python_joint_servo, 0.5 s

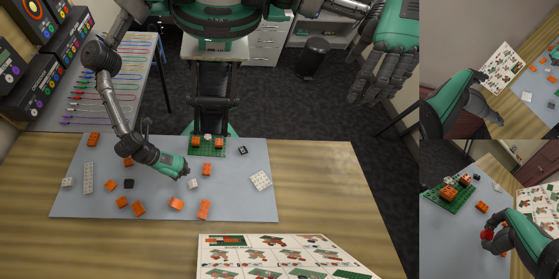R joints 50 37 -59 76 90 -66 -65, 498 -128 71, 1 -1 -100, 5 100 -1, 25, tips 15 27 124, 24 66 125, 7 67 125, -10 40 60, -21 40 54. L joints 80 61 -37 109 79 -99 25, 458 261 486, 0 0 -100, -97 25 0, 96, tips 15 12 123, 21 -106 124, 4 -106 125, -13 -107 122, -28 -104 102. Torso joints 345. Base. Camera 773 -18 739, -53 1 -85, -3 100 3
right.servo_j([0.870, 0.648, -1.022, 1.328, 1.575, -1.148, -1.133])
right.gripper.move(0.025)
right.move_thumb(0.015, 0.027, 0.124)
right.move_index(0.024, 0.066, 0.125)
right.move_middle(0.007, 0.067, 0.125)
right.move_ring(-0.010, 0.040, 0.060)
right.move_little(-0.021, 0.040, 0.054)
left.servo_j([1.403, 1.058, -0.652, 1.902, 1.387, -1.733, 0.444])
left.gripper.move(0.096)
left.move_thumb(0.015, 0.012, 0.123)
left.move_index(0.021, -0.106, 0.124)
left.move_middle(0.004, -0.106, 0.125)
left.move_ring(-0.013, -0.107, 0.122)
left.move_little(-0.028, -0.104, 0.102)
torso.move(0.345)
base.move(0.000, 0.000, 0.000)

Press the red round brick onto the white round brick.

right.servo_j([0.912, 0.608, -1.085, 1.381, 1.640, -1.336, -1.366])
right.gripper.move(0.010)
right.move_thumb(0.016, 0.037, 0.122)
right.move_index(0.023, 0.061, 0.124)
right.move_middle(0.006, 0.061, 0.123)
right.move_ring(-0.010, 0.041, 0.057)
right.move_little(-0.021, 0.041, 0.052)
left.servo_j([1.405, 1.058, -0.652, 1.901, 1.387, -1.734, 0.444])
